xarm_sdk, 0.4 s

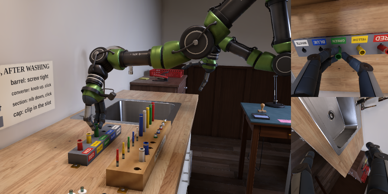R 393 -338 201, 67 -27 -70, 64 -27 72, 126, tips 0 -75 146, 12 74 147, -12 74 147. L 672 247 81, -2 -7 -100, 13 99 -7, 5, tips 0 12 146, 12 -10 147, -12 -9 146. Base. Camera 260 1032 365, 27 -94 -20, -96 -28 2
right.set_servo_cartesian([392.7, -338.3, 201.0, 134.1, -0.2, 67.8])
right.set_gripper_position(850)
right.move_thumb(0.0, -74.9, 145.6)
right.move_index(11.5, 73.7, 146.7)
right.move_middle(-11.5, 73.7, 146.7)
left.set_servo_cartesian([671.9, 247.4, 81.2, -175.7, -0.6, 172.4])
left.set_gripper_position(32)
left.move_thumb(0.0, 12.1, 145.7)
left.move_index(11.5, -10.3, 146.8)
left.move_middle(-11.5, -9.3, 146.4)
base.move(0.0, 0.0, 0.0)

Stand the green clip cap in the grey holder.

right.set_servo_cartesian([392.4, -338.3, 201.2, 134.1, -0.2, 67.9])
right.move_index(11.5, 73.6, 146.8)
right.move_middle(-11.5, 73.6, 146.8)
left.set_servo_cartesian([671.4, 246.9, 66.3, -175.7, -0.5, 172.4])
left.set_gripper_position(0)
left.move_thumb(0.0, 5.1, 142.7)
left.move_index(11.5, -4.7, 144.6)
left.move_middle(-11.5, -5.3, 144.4)
base.move(0.1, 0.0, 0.0)
